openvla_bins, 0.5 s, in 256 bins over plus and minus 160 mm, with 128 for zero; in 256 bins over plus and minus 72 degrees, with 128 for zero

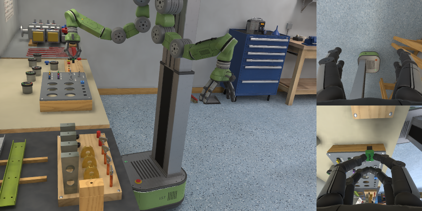R -535 -304 1946, 1 100 6, 95 -3 30, 12, tips 18 -12 145, 18 16 145, -18 3 145, -18 -5 145. L 271 -30 1424, -9 92 37, -92 7 -39, 126, tips 18 74 147, 18 -74 147, -18 -74 147, -18 74 147. Base. Camera 647, 9 -92 -37

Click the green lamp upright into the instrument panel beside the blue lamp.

165 163 51 128 128 128 0 128 128 128 128 128 128 128 128 128 128 128 128 128 128 128 128 128 128 255 128 128 128 128 128 128 128 128 128 128 128 128 128 128 128
